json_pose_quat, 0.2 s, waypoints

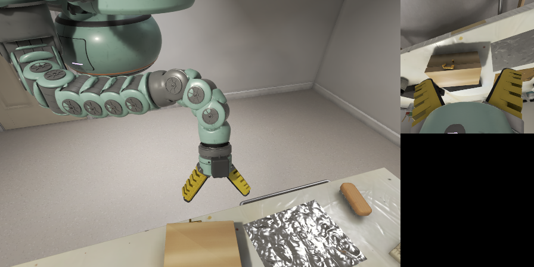R 259 530 115, 35 25 -90, -59 80 0, 87. Camera 528 629 521, -69 -37 -63, -48 88 1
{"arm": {"position": [0.259, 0.530, 0.115], "rotation": [0.208, -0.305, 0.927, 0.066], "gripper": 0.087}}

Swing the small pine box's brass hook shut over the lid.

{"arm": {"position": [0.259, 0.530, 0.095], "rotation": [0.208, -0.306, 0.927, 0.067]}}
